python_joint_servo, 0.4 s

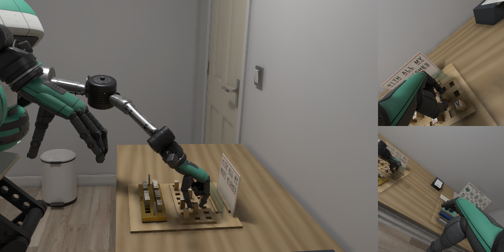R joints -35 70 87 117 90 -98 7, 338 -480 339, 0 0 -100, 100 0 0, 96, tips 15 -12 123, 21 106 124, 4 106 125, -13 107 122, -28 104 102. L joints 93 -3 -105 56 57 -61 78, 631 -89 48, 1 0 -100, -100 -6 -1, 9, tips 15 -30 124, 15 -63 126, 7 -44 74, -10 -40 66, -22 -39 60. Torso joints 241. Base. Camera 470 -1180 579, 11 96 -26, 99 -11 4
right.servo_j([-0.616, 1.219, 1.516, 2.045, 1.568, -1.702, 0.123])
right.gripper.move(0.096)
right.move_thumb(0.015, -0.012, 0.123)
right.move_index(0.021, 0.106, 0.124)
right.move_middle(0.004, 0.106, 0.125)
right.move_ring(-0.013, 0.107, 0.122)
right.move_little(-0.028, 0.104, 0.102)
left.servo_j([1.616, -0.054, -1.841, 0.976, 0.989, -1.068, 1.354])
left.gripper.move(0.009)
left.move_thumb(0.015, -0.030, 0.124)
left.move_index(0.015, -0.063, 0.126)
left.move_middle(0.007, -0.044, 0.074)
left.move_ring(-0.010, -0.040, 0.066)
left.move_little(-0.022, -0.039, 0.060)
torso.move(0.241)
base.move(0.000, 0.000, 0.000)

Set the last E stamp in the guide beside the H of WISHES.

left.gripper.move(0.004)
left.move_thumb(0.015, -0.033, 0.124)
left.move_index(0.016, -0.058, 0.125)
left.move_middle(0.007, -0.043, 0.074)
left.move_little(-0.021, -0.039, 0.059)
